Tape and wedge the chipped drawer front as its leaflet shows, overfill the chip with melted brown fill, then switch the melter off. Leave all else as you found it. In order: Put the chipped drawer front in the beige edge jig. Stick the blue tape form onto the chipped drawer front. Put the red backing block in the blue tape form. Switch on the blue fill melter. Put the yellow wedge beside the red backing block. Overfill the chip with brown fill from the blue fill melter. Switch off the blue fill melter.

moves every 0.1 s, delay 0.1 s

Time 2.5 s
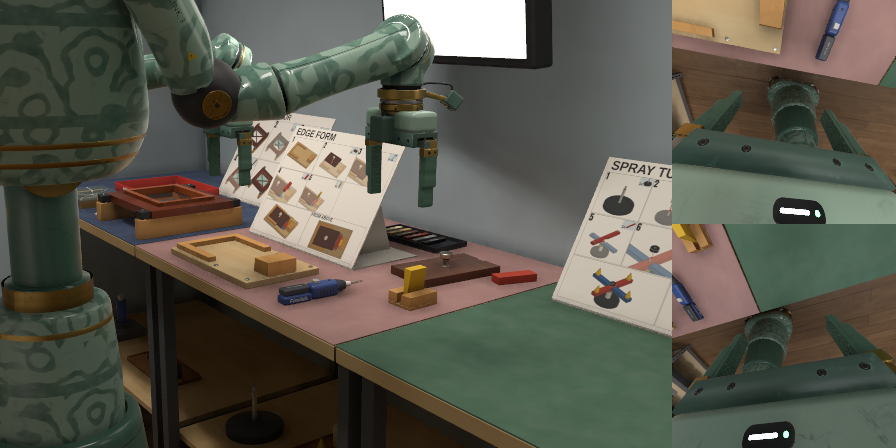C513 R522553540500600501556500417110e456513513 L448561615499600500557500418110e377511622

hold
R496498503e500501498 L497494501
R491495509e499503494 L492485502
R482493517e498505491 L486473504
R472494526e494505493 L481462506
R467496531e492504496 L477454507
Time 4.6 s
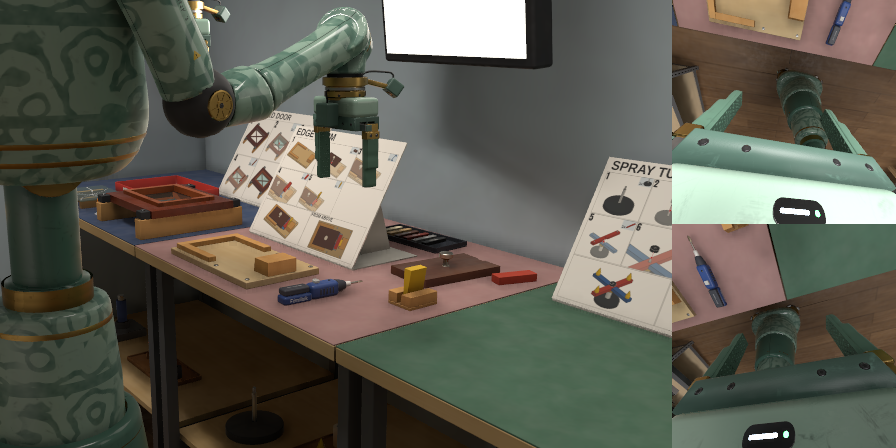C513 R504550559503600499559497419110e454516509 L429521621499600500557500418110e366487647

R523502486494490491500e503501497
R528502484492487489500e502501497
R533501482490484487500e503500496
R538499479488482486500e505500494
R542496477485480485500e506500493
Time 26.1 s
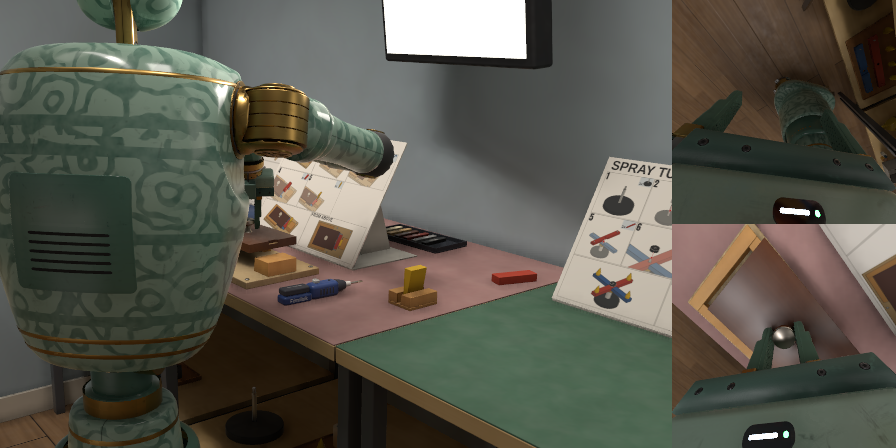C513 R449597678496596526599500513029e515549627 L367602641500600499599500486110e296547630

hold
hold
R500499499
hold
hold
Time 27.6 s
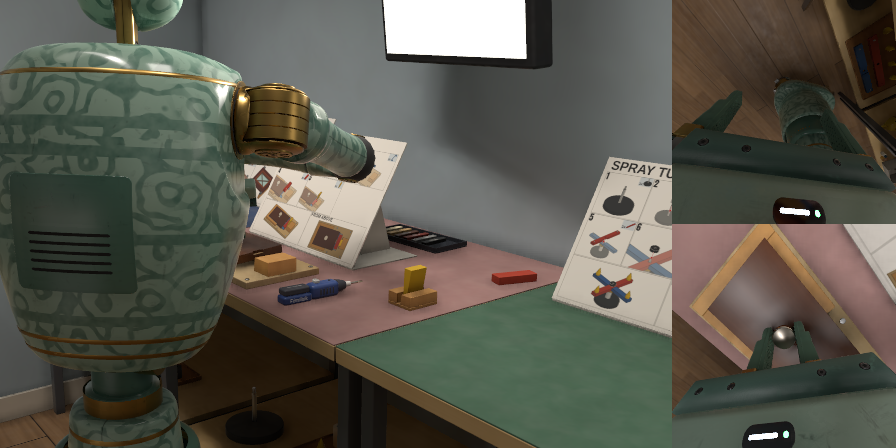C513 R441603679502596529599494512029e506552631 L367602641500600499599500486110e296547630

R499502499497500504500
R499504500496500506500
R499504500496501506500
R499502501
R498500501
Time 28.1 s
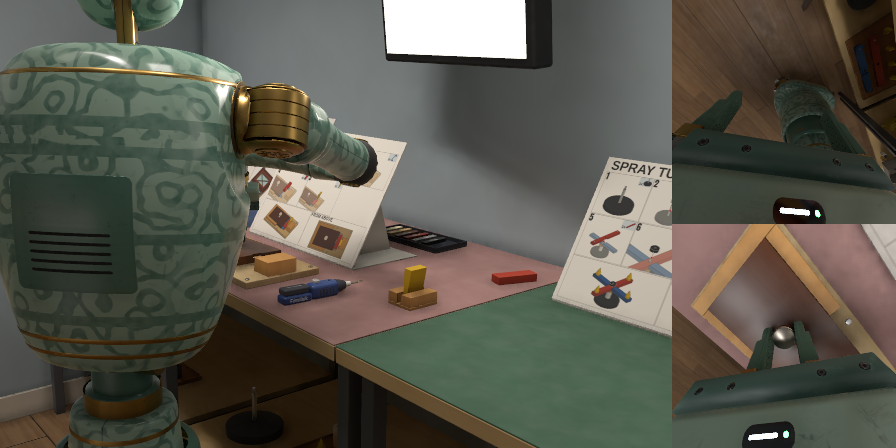C513 R441604679496597525599501513029e507554630 L367602641500600499599500486110e296547630

R497499502
R497499502
hold
hold
R498500501
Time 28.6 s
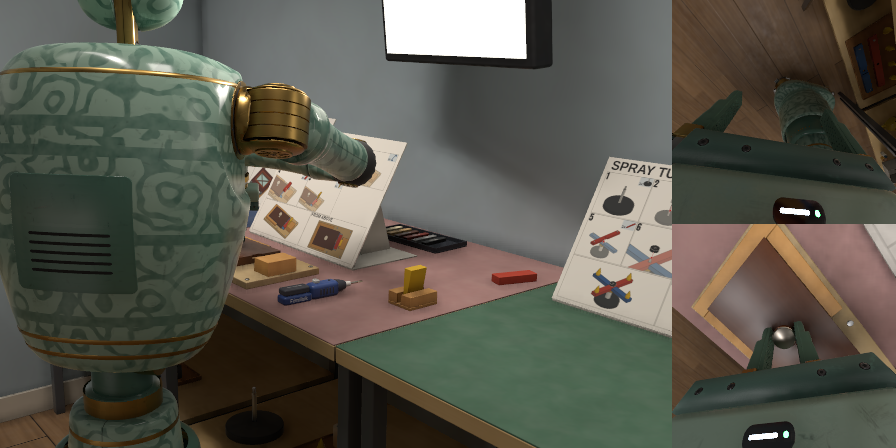C513 R441605680496597524599501513029e506554630 L367602641500600499599500486110e296547630

R498501501500500501527
hold
R498500501500501500500
hold
hold
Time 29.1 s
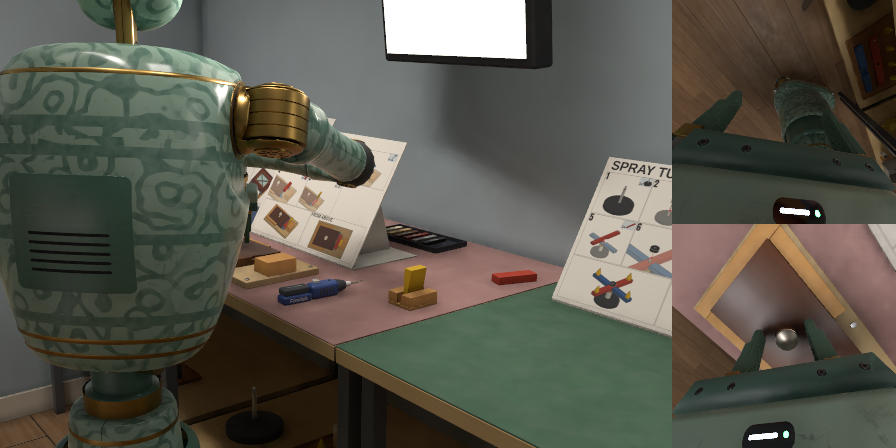C513 R440605680495597524599502513056e506554630 L367602641500600499599500487110e296547629

hold
hold
hold
hold
hold
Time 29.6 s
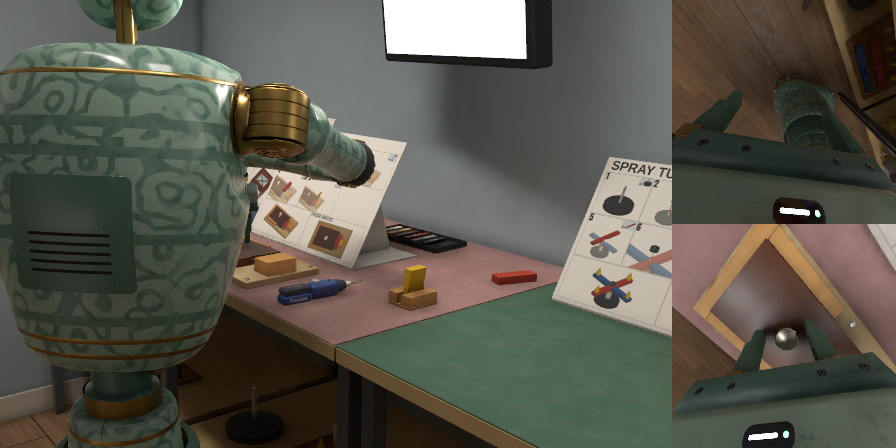C513 R440605680495597524599502512056e506554630 L367602641500600499599500486110e296547630

R501499499
hold
hold
hold
R500500499500500500460
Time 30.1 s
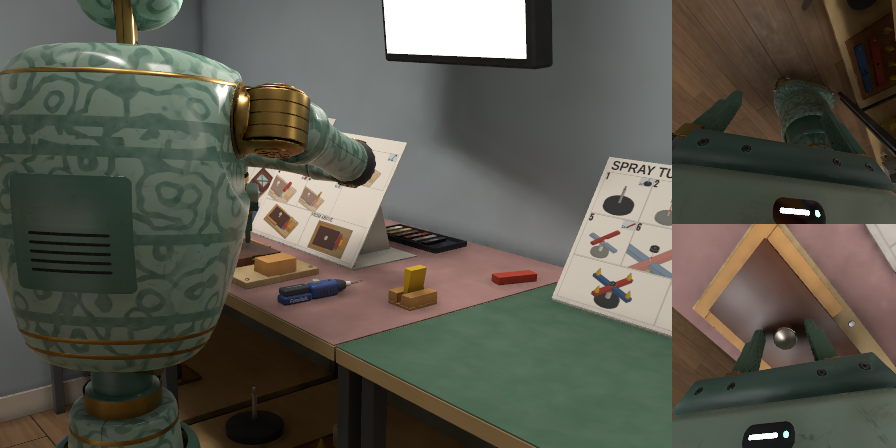C513 R441605680495597524599502512056e506554630 L367602641500600499599500486110e296547630

R500500499500500500460
R500500499500500500460
R499499500500500500490
R499499500500500500490
R499499500500500500490
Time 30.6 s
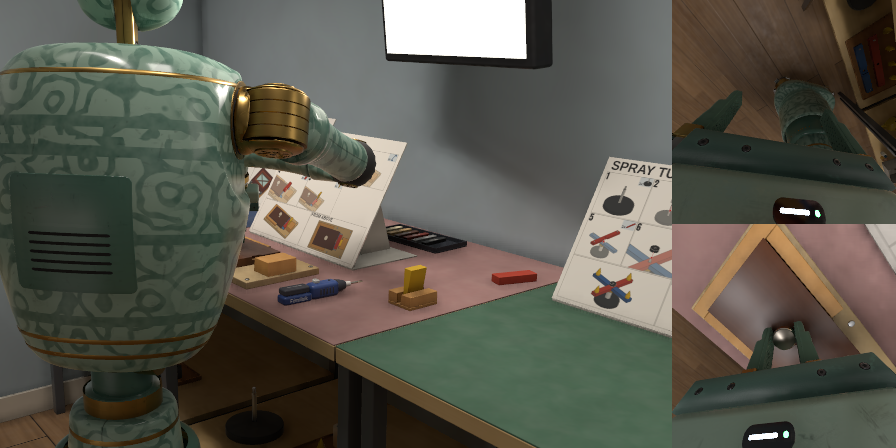C513 R441605680495597524599502512029e506554630 L367602641500600499599500486110e296547630

R498499501
R497499502
R496499503
hold
R497500503501500500527
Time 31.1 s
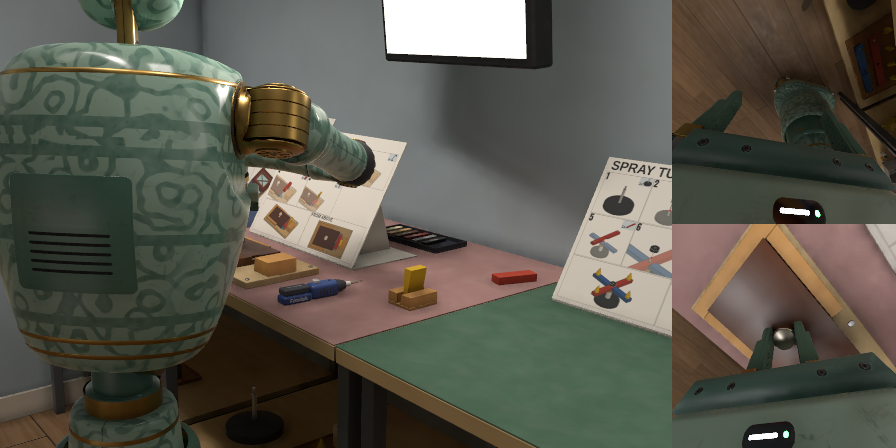C513 R441605680496597523599502512029e506554630 L367602641499600500599500486110e297547630

hold
R498500502
hold
hold
hold
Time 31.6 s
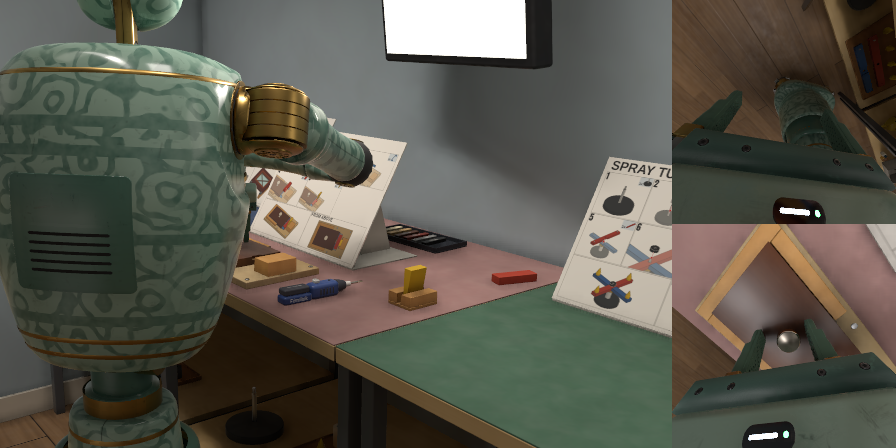C513 R440605681495597524599502512056e505554631 L367602641500600499599500487110e296547629

hold
hold
hold
R500490500
R500480500
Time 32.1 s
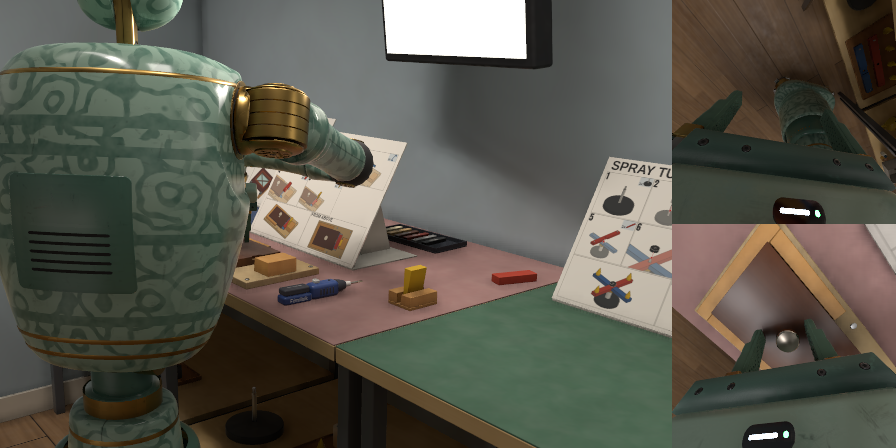C513 R440605681495597524599502512056e505554631 L367602641500600499599500486110e296547630

R500472500
R502471497
R513477486
R525485473
R534490465
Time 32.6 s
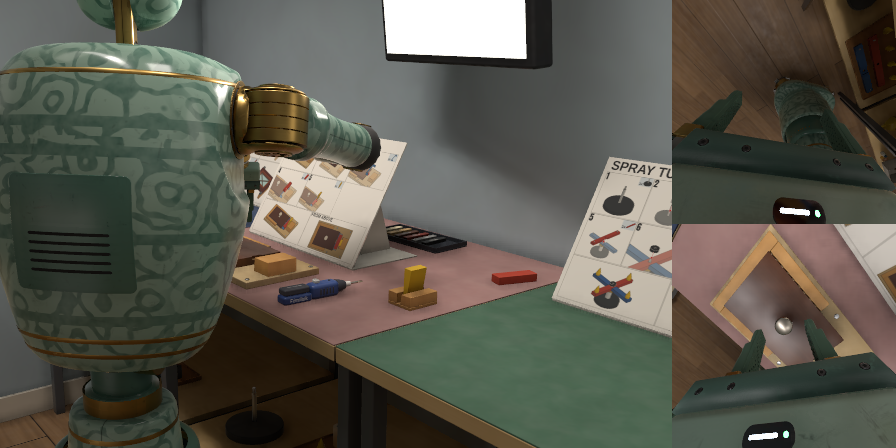C513 R442593679495597525599502512056e509547631 L367602641500600499599500486110e296547630

R537491462499500500500
R537491461
R534491463e536495469
R528493470499500500500
R521496479
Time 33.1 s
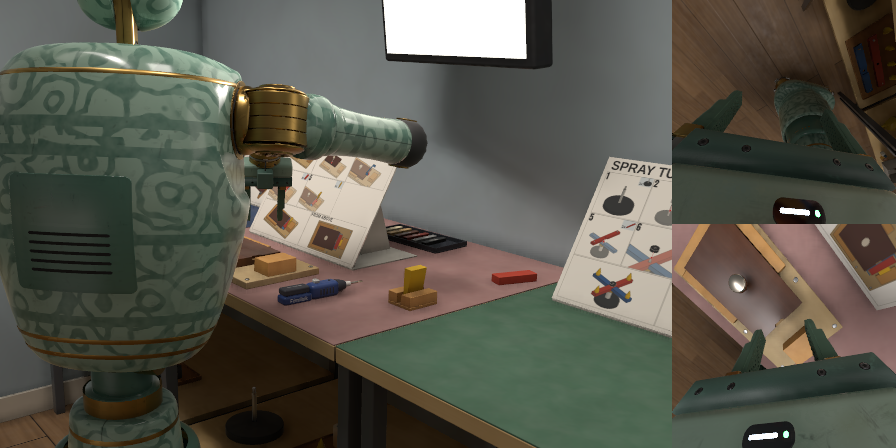C513 R462587659495597525599502512056e529543618 L367602641500600499599500487110e296547629

R511498489
hold
hold
hold
hold
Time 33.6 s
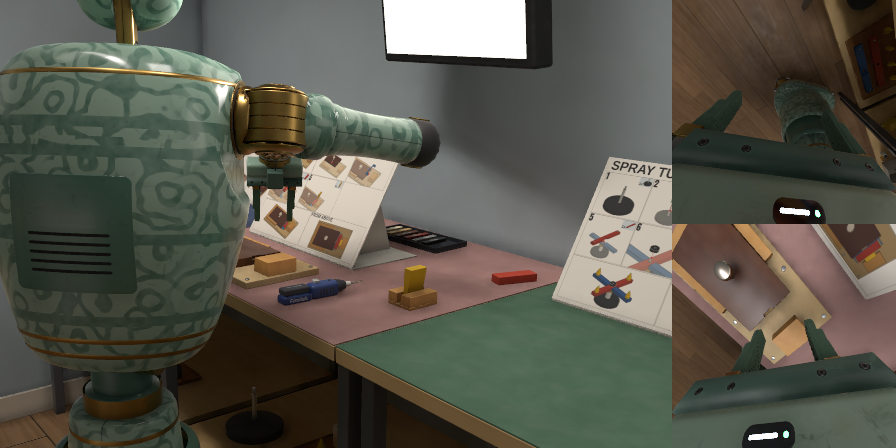C513 R466587655495597524599502512056e534542612 L367602641500600499599500487110e296547629

R501499499 L500499500
R500494499e501490499 L500494500e500492501
R500486499e501477498 L500487499e500482499
R500478499e500467496 L500479499501500500500e500473498
R500472499501500500500e499464495 L500473499e500469497
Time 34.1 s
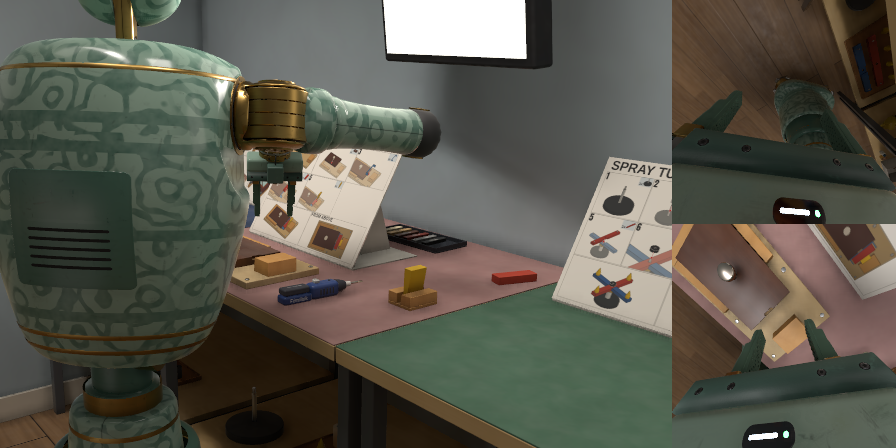C513 R466583655495597524599502512056e535537612 L367598641500600499599500487110e296543630

R500471499e499464495 L500471499e500468497
R500476500e499470495 L500476500e501472497
R500478500e498473496 L500478500e501474497
R500481500e498475496 L500480500e501476497
R500480500e498474496 L500479500e501476497
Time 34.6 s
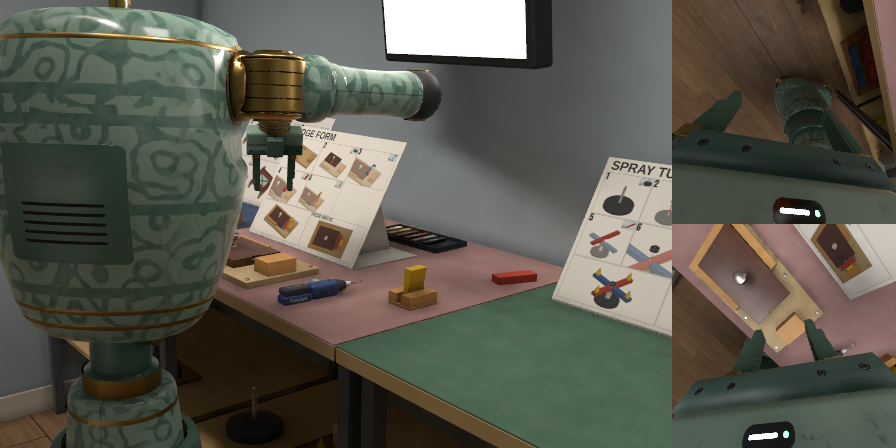C513 R466571655495597525599502512056e534520609 L367586641500600500599500487110e297528628

R500484500499500500500e498477496 L500483500e501478497
R500491500e498483497 L500491500499500500500e501484498
Re499491499
hold
hold
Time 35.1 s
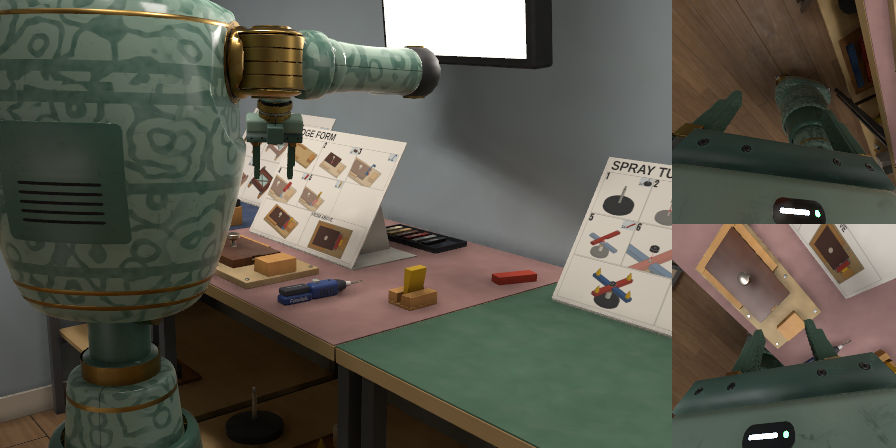C513 R466565655495597524599502512056e533510608 L367580641500600499599500487110e297518627

hold
hold
B500501499
B500502494
B500505488
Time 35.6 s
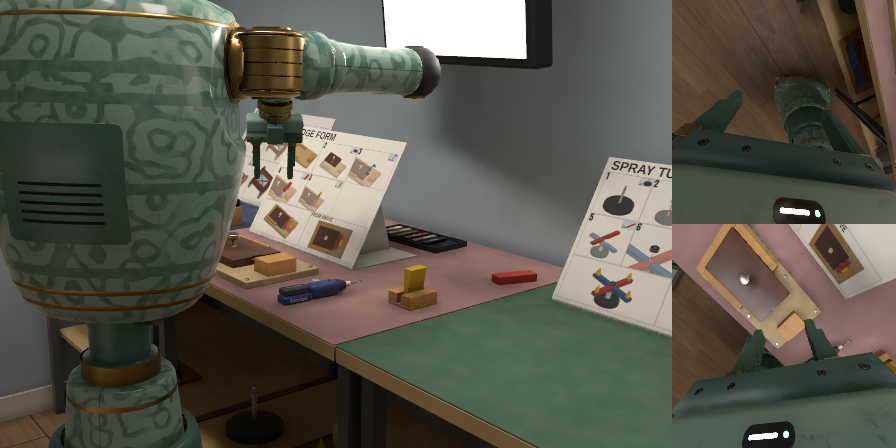C513 R466565655495597524599502512056e533510608 L367580641500600499599500486110e297519627

B500508481
B501510475
B501513469
B501515462
B501518456
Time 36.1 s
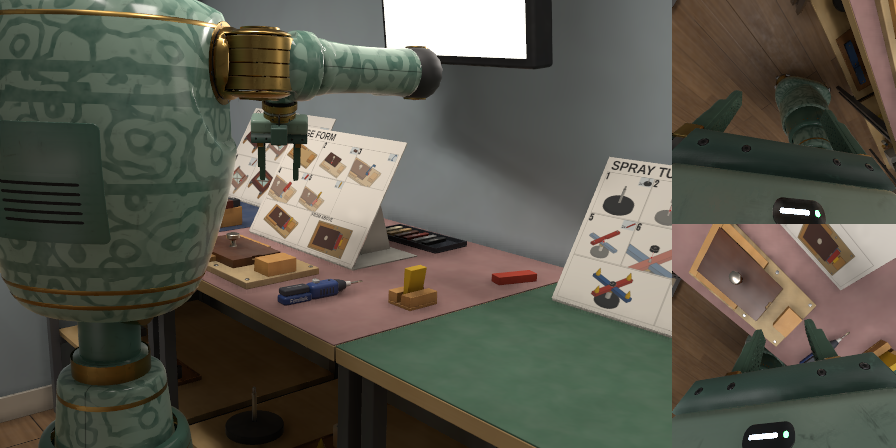C513 R470565651497597524600502503056e532510600 L370580646500600499597500478110e299519636

B501520451
B502522446
B502524441
B502526436
B502528431
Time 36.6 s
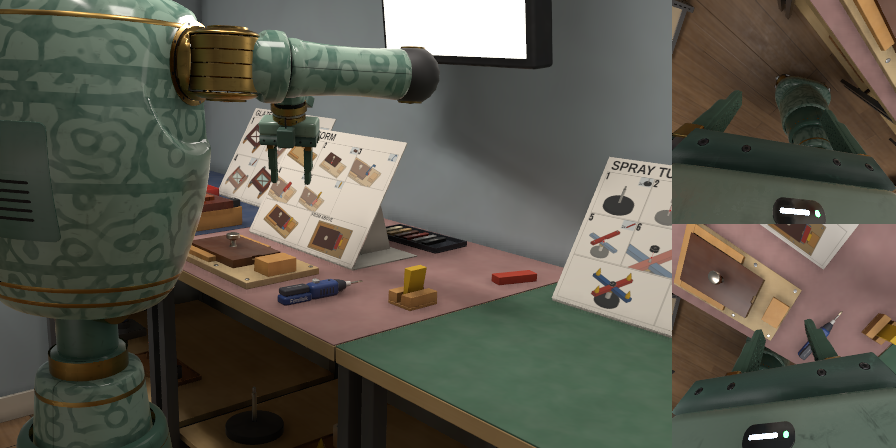C513 R477565641502597524599502484056e529510579 L378580655499600499591500459110e306519658

B503530427
B503531424
B503532421
B503533419
B504534416
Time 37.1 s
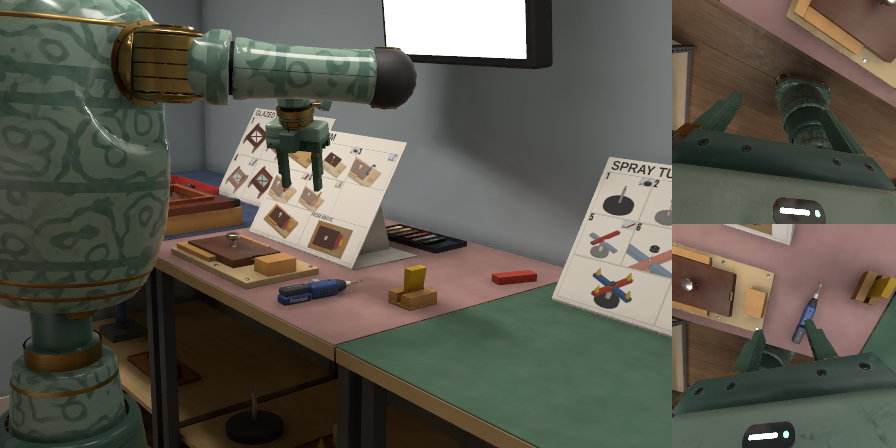C513 R483565624509597523591502458056e517510552 L392580665499600499577500436110e323519687

B504535414
B504535412
B503536412
B503536412
B504536412
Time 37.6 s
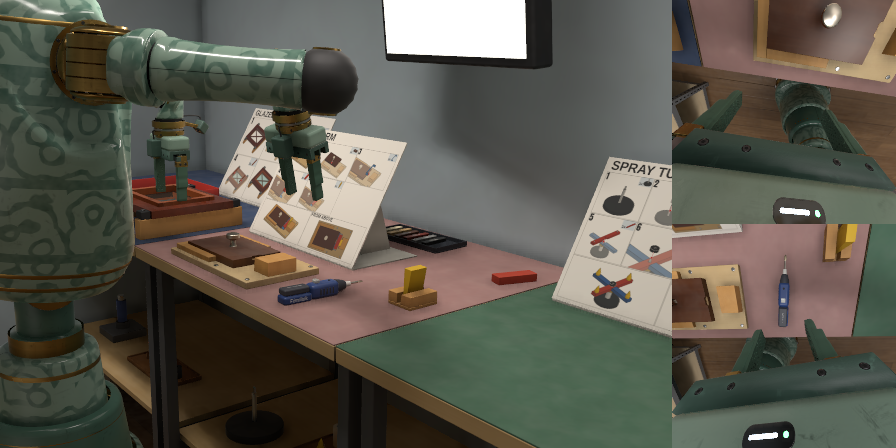C513 R485565606515597519575502434056e494510525 L409580671499600500556500417110e352519714

B504535412
B504535413
B504535415
L499499500 B503534417
B503532420
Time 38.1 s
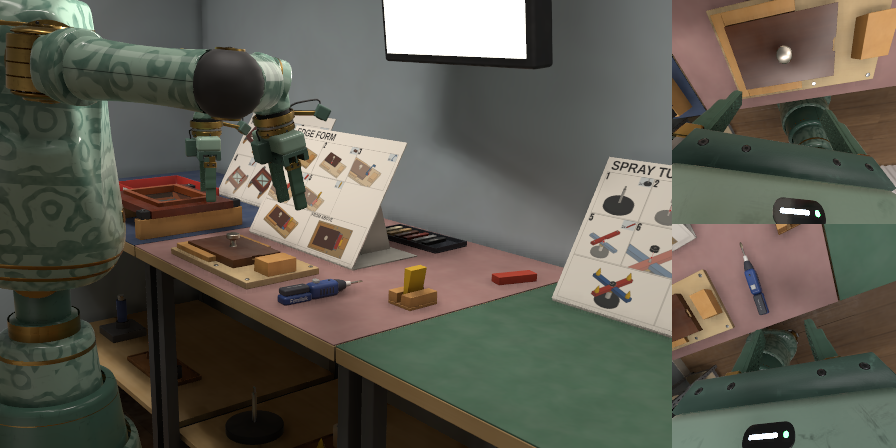C513 R480565585521597513548502412056e464510507 L431580672499600500524500403110e389519731

B503531422
B503530425
B502529429
B502527434
B502525439
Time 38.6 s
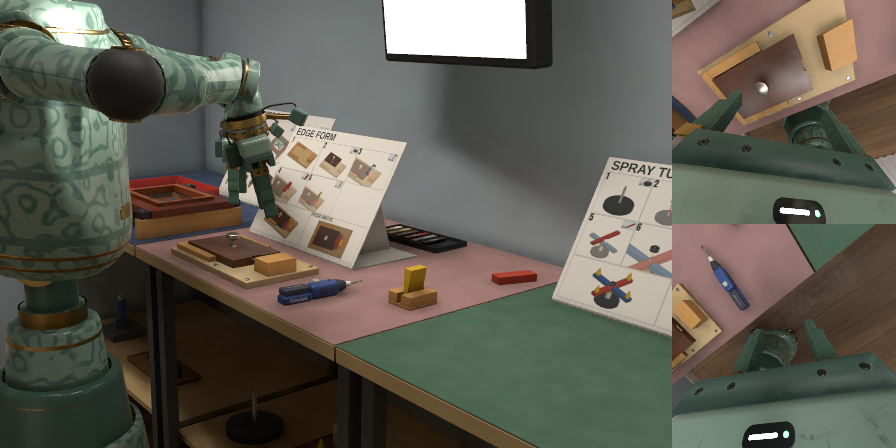C513 R471565570523597507522502402056e433510499 L447580667499600500496500400110e423518735

B502523443
B502521448
B501519454
B501517460
B501514465
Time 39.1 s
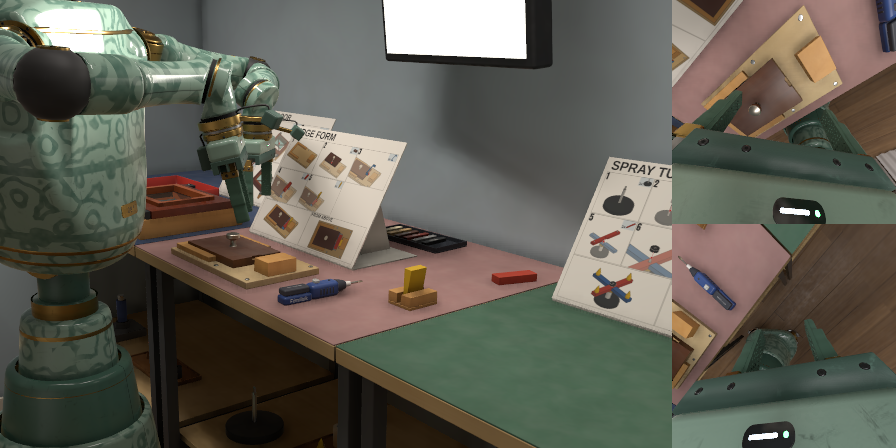C513 R463565562524597503504502400056e411510499 L457580661499600500479500402110e448518732

B501512471
B500509478
B500507484
B500504490
hold
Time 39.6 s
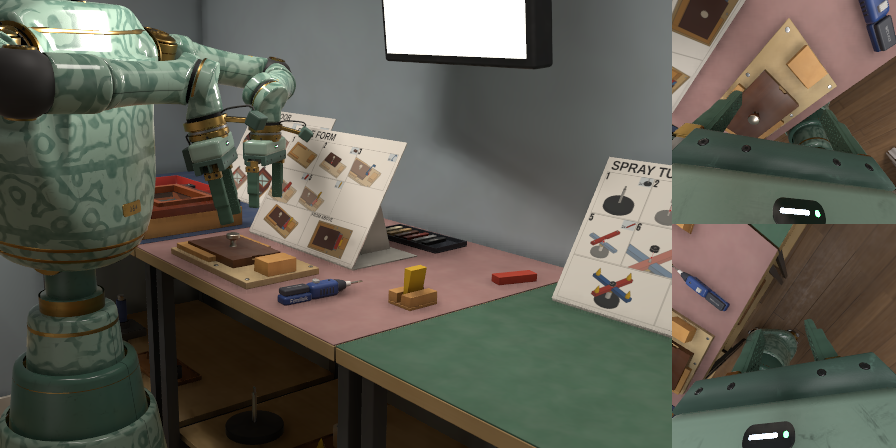C513 R458565558524597500495502400056e400510501 L462580658499600500469500405110e460518729

hold
B500501498
B500502496
B500502495
B500503493
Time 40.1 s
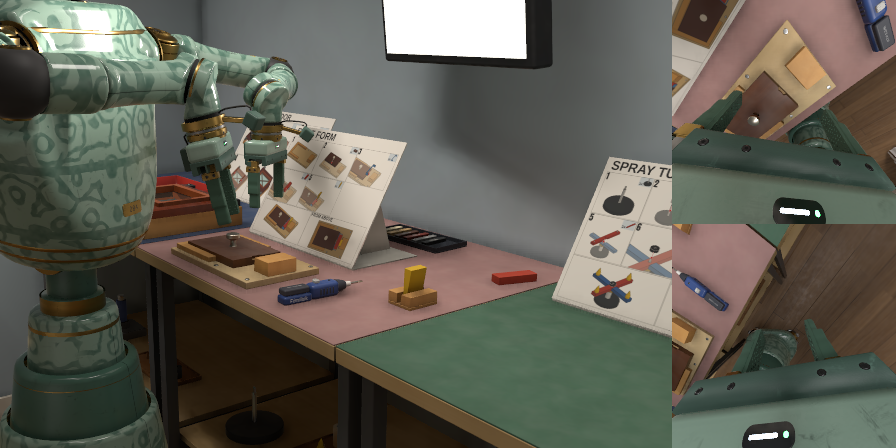C513 R457565558524597500493502400056e398510501 L463580657499600500468500405110e462518729

B500503491
B500504490
B500505489
B501505488
B501505486
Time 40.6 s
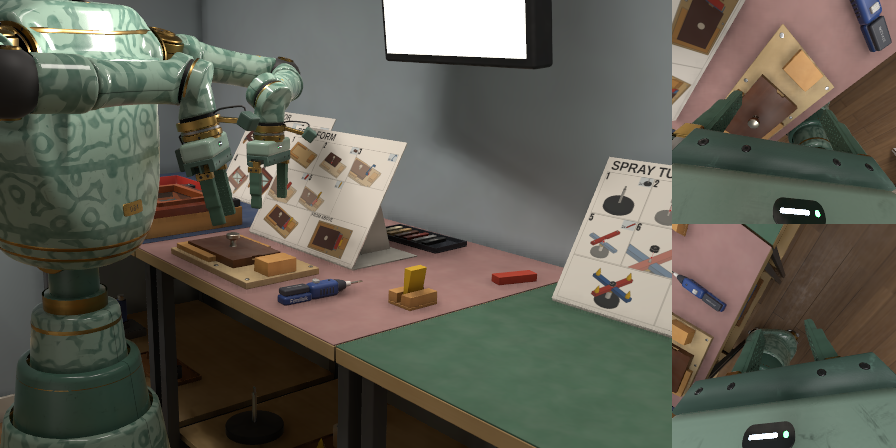C513 R455565557524597499490502401056e395510502 L464580656499600501465500406110e466518727

B500506485
B500507484
B500507484
B500507483
B500507483
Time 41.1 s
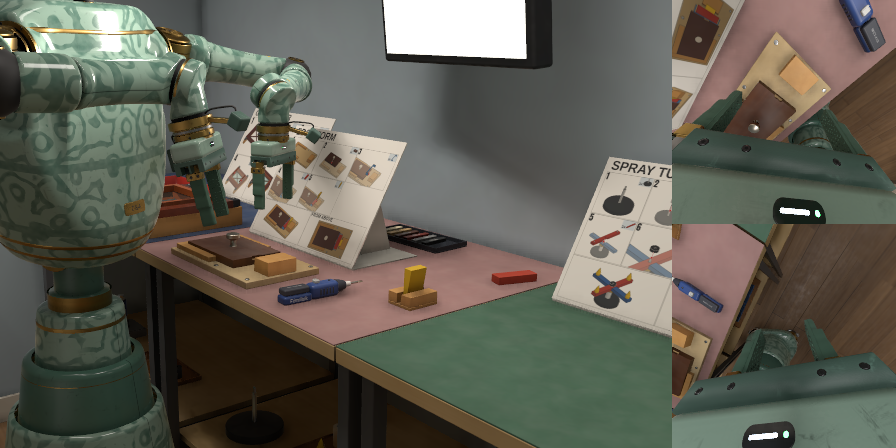C513 R452565555524597498484502401056e389510503 L467580653499600501459500409110e472518725

B501507482
B501507482
B500507482
B500508482
B500508482
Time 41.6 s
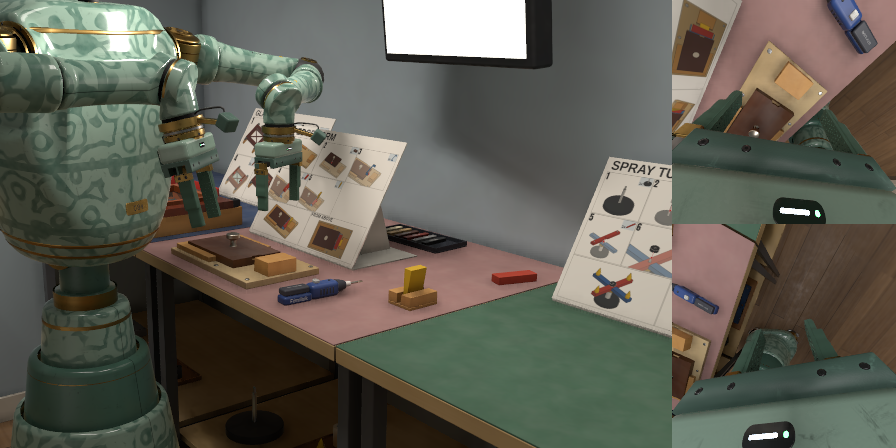C513 R449565553524597496478502403056e382510506 L470580650499600501453500412110e480518721

B500507482
B500507482
B501507483
B501506484
B500506485
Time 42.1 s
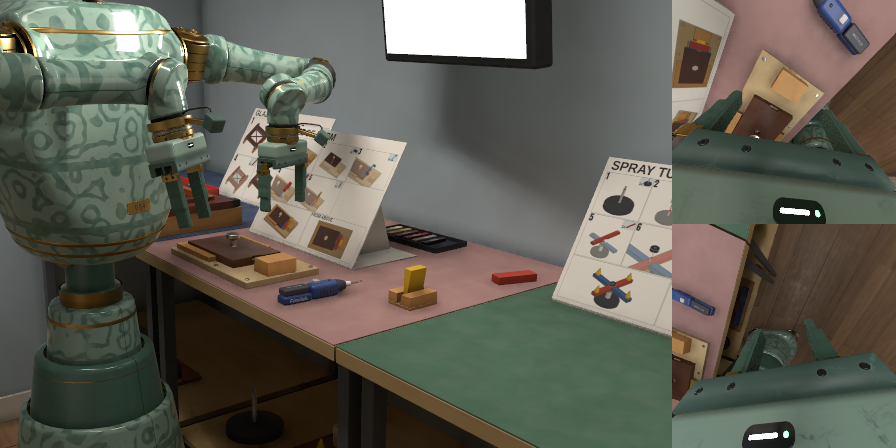C513 R445565551524597495472502404056e375510508 L472579647499600501448500414110e487518717

B500506486
B500506487
B500505488
B500504489
B500504491
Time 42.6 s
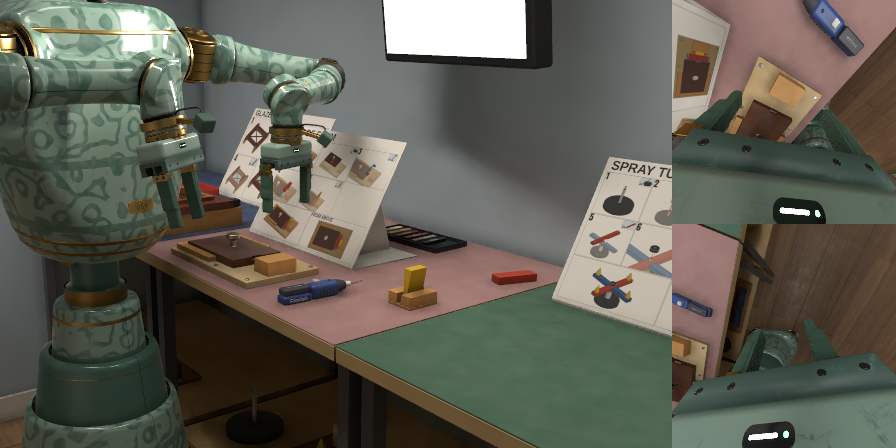C513 R442565550524597493467502406056e370510511 L474580645499600501444500417110e492518714

B500503492
B500502494
B500502495
B500502497
B500501498
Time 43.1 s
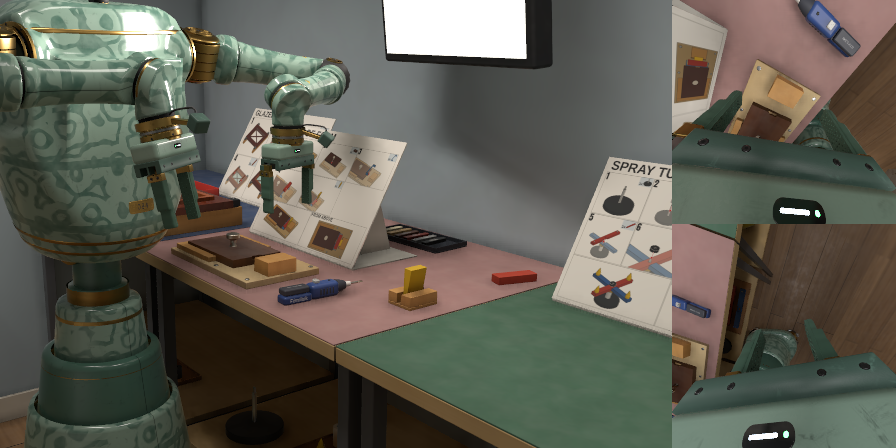C513 R440565550523597493465502407056e368510512 L475580643499600501442500419110e495518712

hold
hold
hold
hold
hold
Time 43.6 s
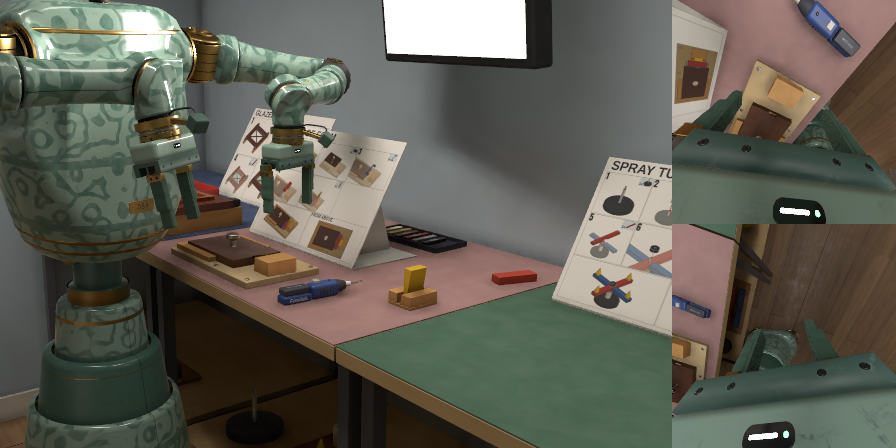C513 R440565550523597493464502407056e367510513 L475580643499600501441500419110e495518711

hold
hold
hold
hold
hold
